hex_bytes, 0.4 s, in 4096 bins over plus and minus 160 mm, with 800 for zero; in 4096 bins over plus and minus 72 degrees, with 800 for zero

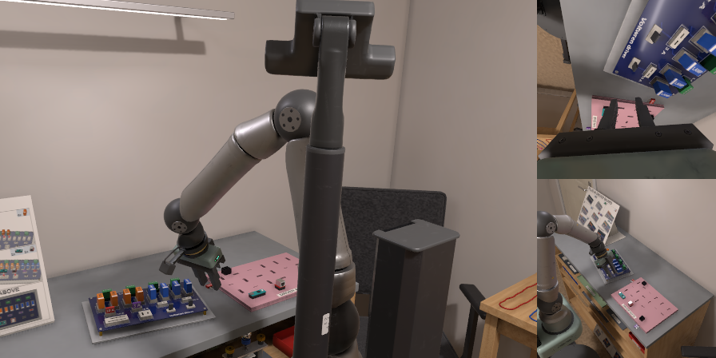R -118 551 1106, 24 89 40, -86 0 52, 31. Base. Camera 625, 1 25 97, 100 -4 0

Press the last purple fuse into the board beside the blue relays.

4A858D9B494B8CEAF6BF4800800800
